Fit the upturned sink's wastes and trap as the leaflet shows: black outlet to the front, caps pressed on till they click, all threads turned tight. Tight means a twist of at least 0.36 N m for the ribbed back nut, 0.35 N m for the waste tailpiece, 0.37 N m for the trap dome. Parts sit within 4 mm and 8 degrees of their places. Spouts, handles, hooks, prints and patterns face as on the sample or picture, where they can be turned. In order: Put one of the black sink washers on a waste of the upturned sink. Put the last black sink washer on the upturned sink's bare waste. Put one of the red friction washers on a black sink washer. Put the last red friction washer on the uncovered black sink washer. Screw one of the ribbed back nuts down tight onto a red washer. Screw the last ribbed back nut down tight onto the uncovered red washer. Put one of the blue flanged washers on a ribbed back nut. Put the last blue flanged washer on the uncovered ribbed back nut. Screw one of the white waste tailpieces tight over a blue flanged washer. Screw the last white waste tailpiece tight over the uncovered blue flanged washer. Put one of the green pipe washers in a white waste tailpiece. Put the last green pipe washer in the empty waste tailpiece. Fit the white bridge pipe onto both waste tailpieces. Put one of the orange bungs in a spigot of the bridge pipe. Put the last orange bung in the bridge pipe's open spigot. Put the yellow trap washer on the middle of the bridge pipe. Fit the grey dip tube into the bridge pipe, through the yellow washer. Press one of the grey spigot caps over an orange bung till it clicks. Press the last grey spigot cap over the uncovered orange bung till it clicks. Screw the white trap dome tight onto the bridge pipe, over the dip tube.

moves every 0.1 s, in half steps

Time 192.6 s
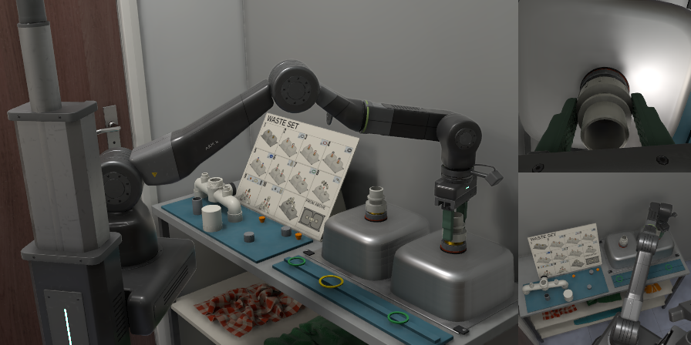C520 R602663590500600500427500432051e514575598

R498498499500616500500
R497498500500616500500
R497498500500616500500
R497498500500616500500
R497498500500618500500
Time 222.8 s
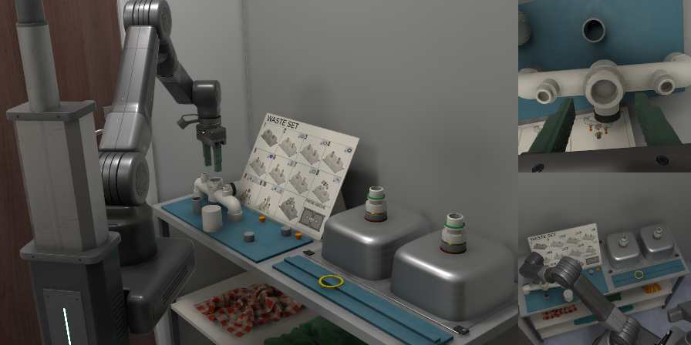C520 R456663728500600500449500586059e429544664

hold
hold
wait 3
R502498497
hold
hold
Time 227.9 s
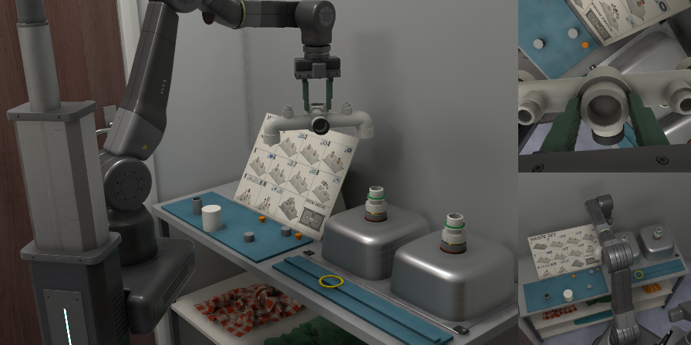C520 R535605659499600500600501503046e455524618

R587520418500548500500
R587522418501548498500
R587524418498548499500
R586526420498546499500
R584528421498546499500
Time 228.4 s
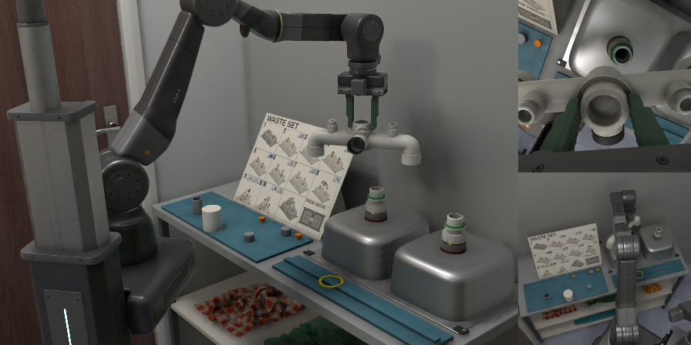C520 R560612636499600500590501457046e472531614

R584532421500544500500
R583538423501544498500
R577546428500542497500
R564552438498536499500
R540550462498526499500
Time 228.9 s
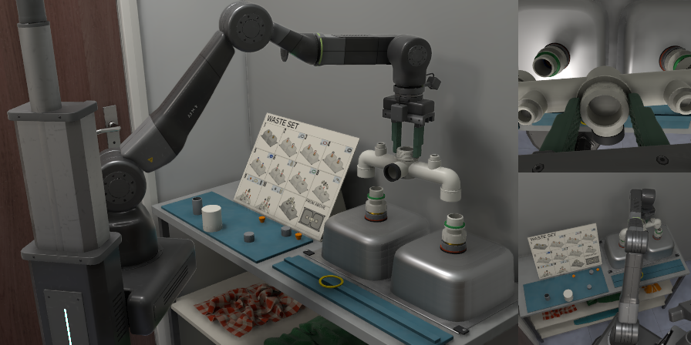C520 R582624616499600500566501425046e492545609

R517540485500514500500
R502520497500506500500
hold
hold
hold
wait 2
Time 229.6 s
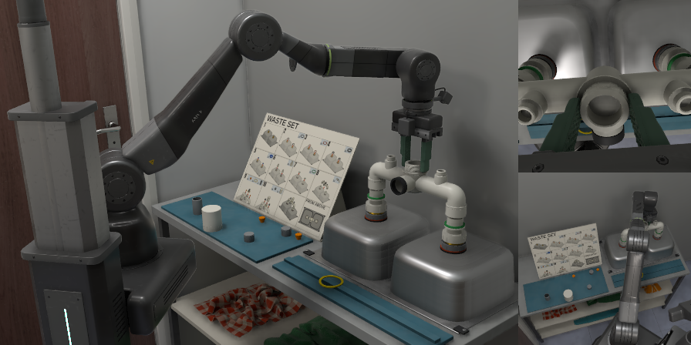C520 R585630614499600500560500420046e495549608

R494498501
hold
hold
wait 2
R497500500
R497504500
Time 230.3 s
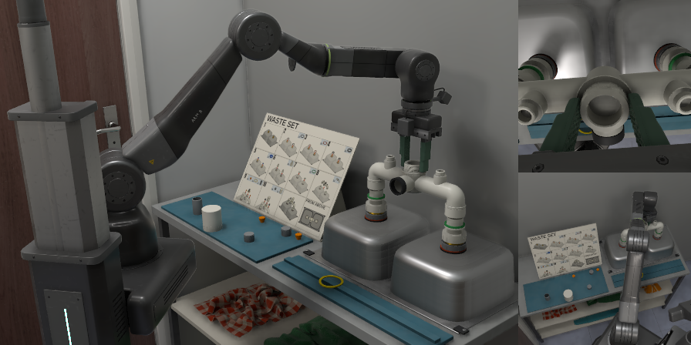C520 R584631614499600500560500420046e495548608

R497506500
R497508498
R497508498
R497508500
R497508500
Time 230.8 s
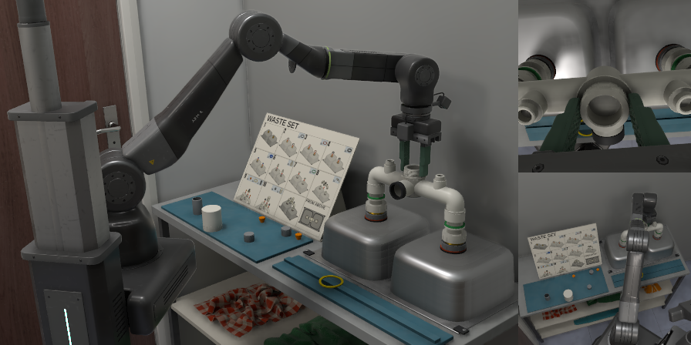C520 R584634614499600500560500420046e495549608

R498508499
R498508499
R498506499
R496502499
hold
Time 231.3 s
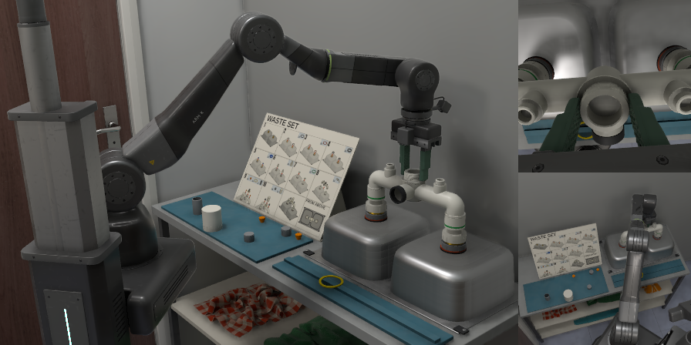C520 R584636614500600500560500420046e496549608

R497500500500500500500
hold
R497500500500500500512
hold
hold
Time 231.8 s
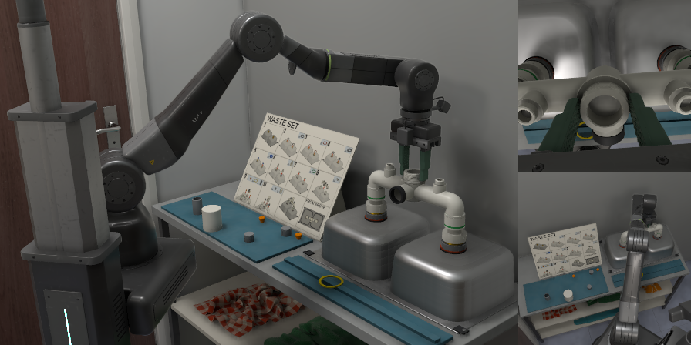C520 R584636614500600500560500420058e495549608

hold
R498490499
R498468499500498500500
R489450507500494500500
R468444525500490500500
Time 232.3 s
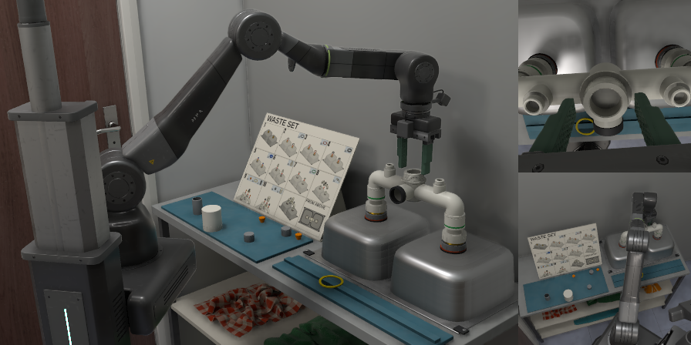C520 R583630615500600500562500422058e494547608

R443454547500484500474
R422480568500480500500
R409508581500478500500
R405526583500476500500
R404534580500474500500
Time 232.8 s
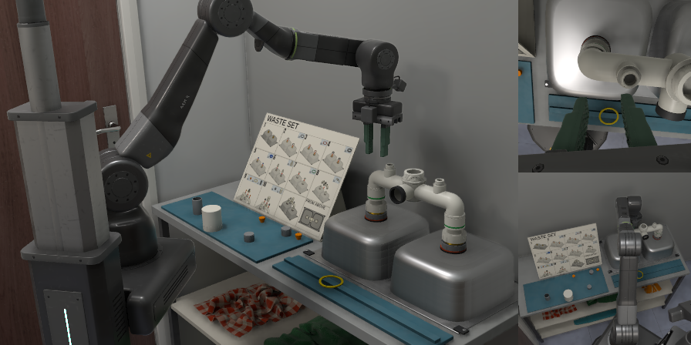C520 R562628633500600500576500435032e478535615

R406540581500474500500
R407546580500474500500
R409550578502474501500
R410552577502474501500
R413556576500474500500
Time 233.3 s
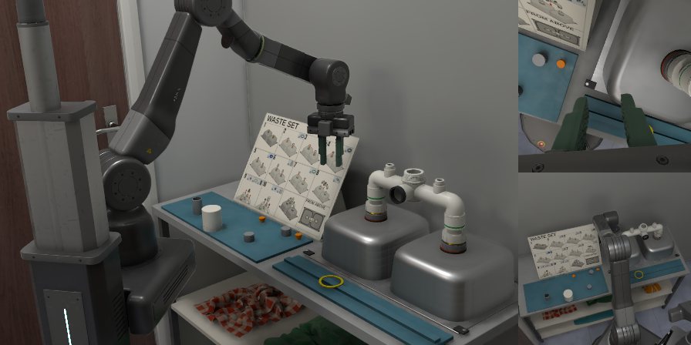C520 R537641656500600500590500456032e466531625

R414560575500472500500
R415564573502472501500
R416566572503474500500
R417568570501476498500
R419570568500476500500
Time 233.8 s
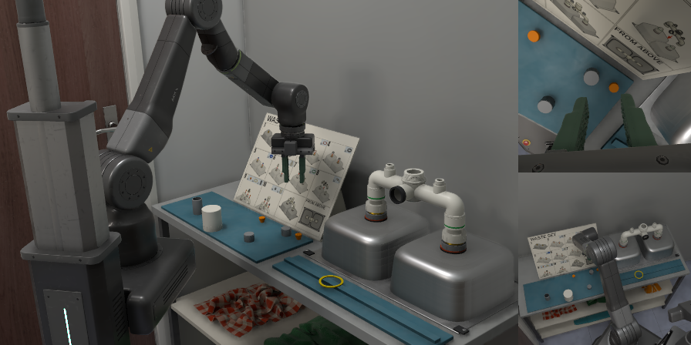C520 R514660677501600500598499481032e460535639

R420574567502474501500
R424578565502476501500
R429580559502478501500
R442576549502480501500
R461560530500486500500
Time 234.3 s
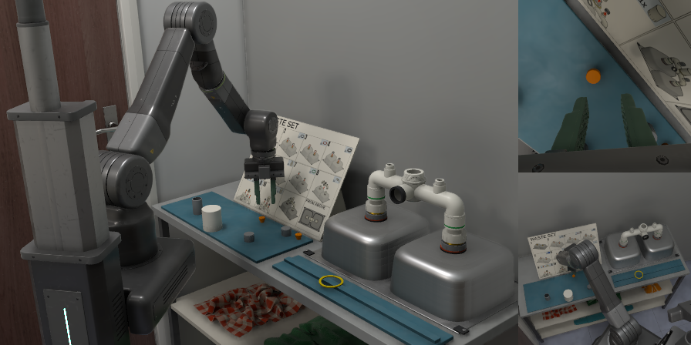C520 R494682694500600500600500503032e455547658

R481540515501492498500
R492518504
hold
hold
hold
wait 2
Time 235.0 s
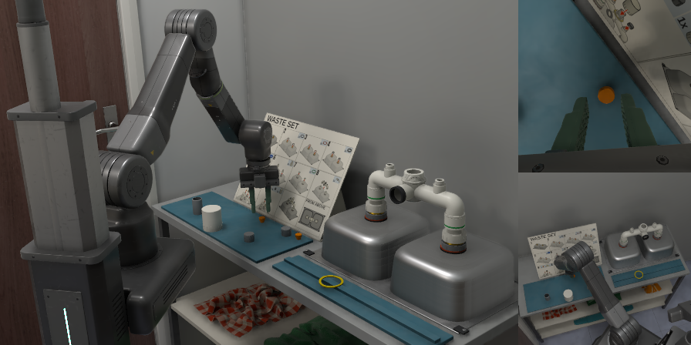C520 R492687696500600500600500507032e455550662

R501498498
hold
hold
hold
R500512497
R500524497
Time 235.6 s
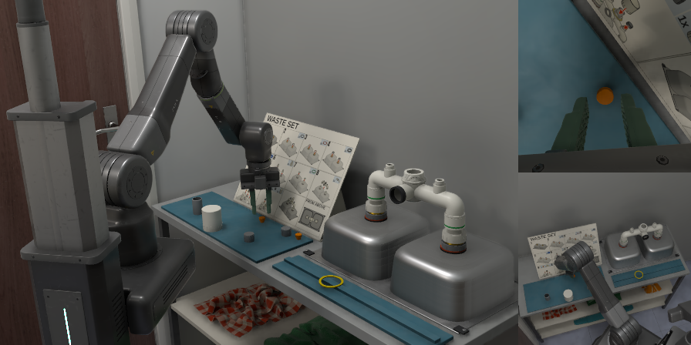C520 R492689696500600500600500507032e456551662

R500526500
R500520500
R498512499
R498504499500500500476
hold
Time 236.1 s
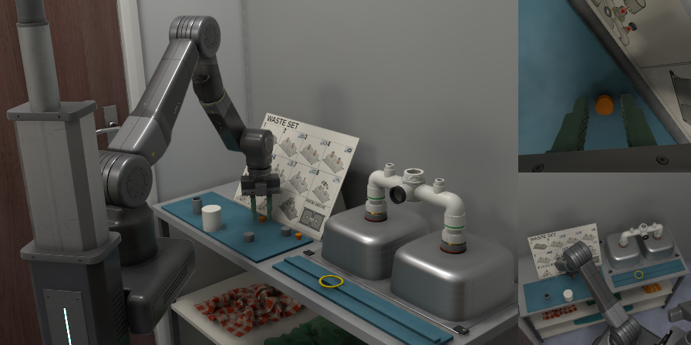C520 R492693696500600500600500507032e457555664

hold
hold
hold
hold
R500494497
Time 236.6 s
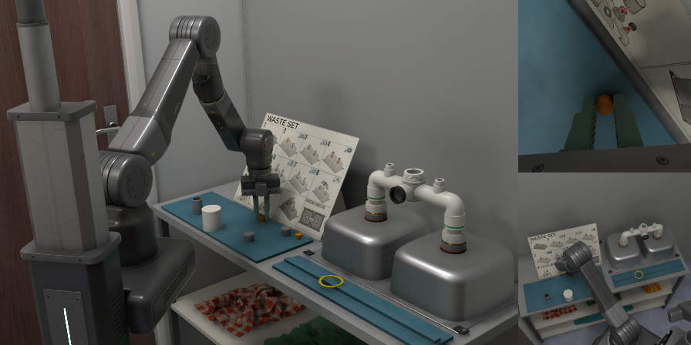C520 R492693696500600500600500507017e457555664

R504474495
R511452489500502500500
R532434469500508500500
R555422452500512500500
R568418442500512500500
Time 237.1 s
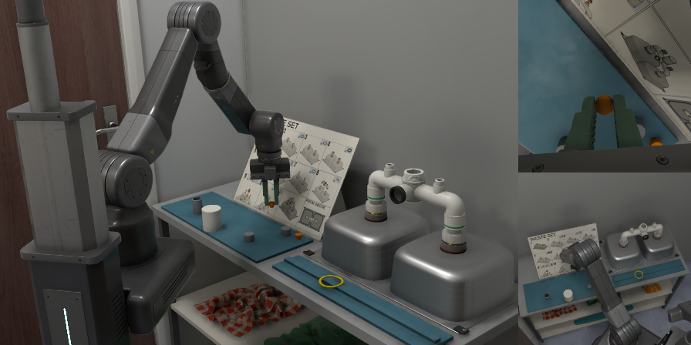C520 R502677688500600500600500500017e458545654

R572420437500512500500
R576424435500514500500
R577426433498516499500
R577428433498514499500
R577428433500514500500
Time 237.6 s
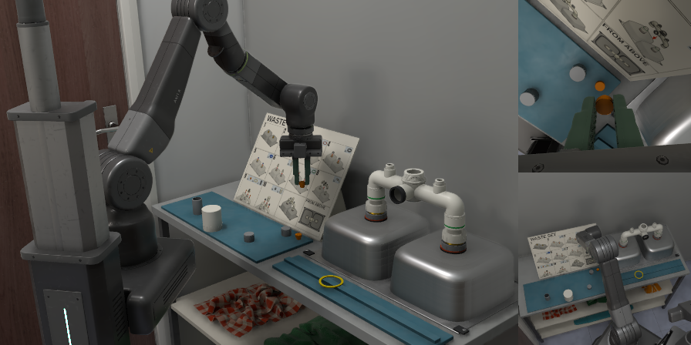C520 R524656670500600501599500487017e464536637

R577428433500516500500
R578430432498516499500
R578432432498514499500
R578432432500514500500
R580434430500514500500
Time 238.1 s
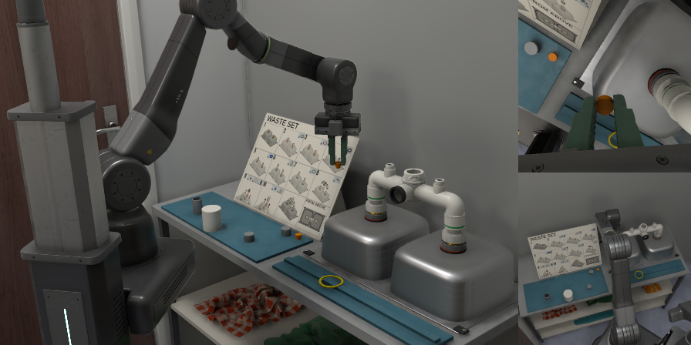C520 R546637651500600501596501473017e470533624

R581438429498514499500
R584442428498514499500
R584448428500514500500
R577468433500512500500
R564490444498510499500
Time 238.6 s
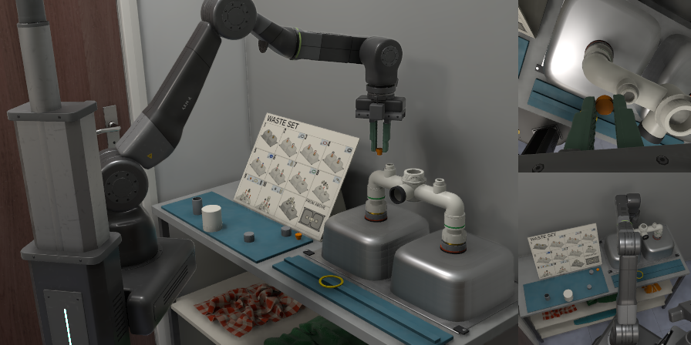C520 R569625632499600500592501461017e481538615

R540514465498506499500
R515528484
R502520497
hold
R497498500501502498500
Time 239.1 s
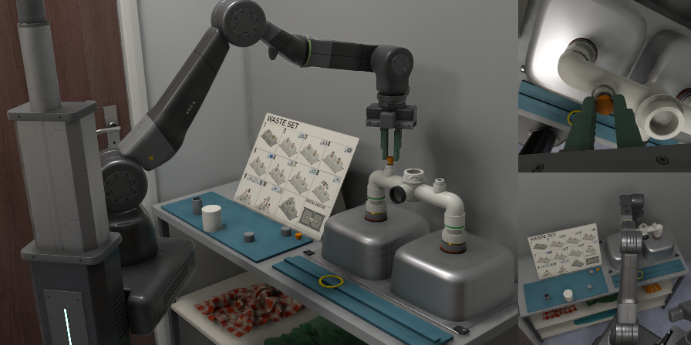C520 R573629629500600500591500459017e486542614

hold
R497498498500500500500
hold
R498502499
R497504500
R496510499
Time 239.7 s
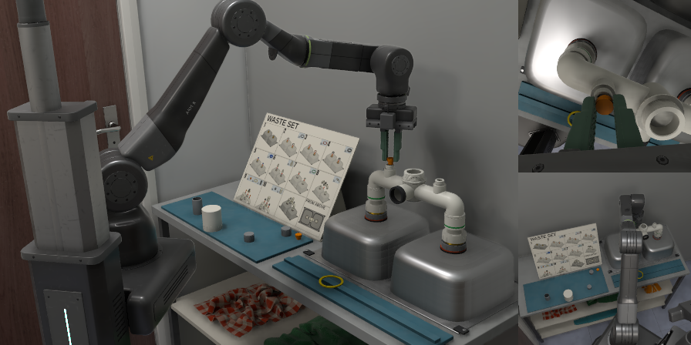C520 R573630629500600500591500459017e486542614

R496514499
R498518499
R498526499
R498526499
R498530499
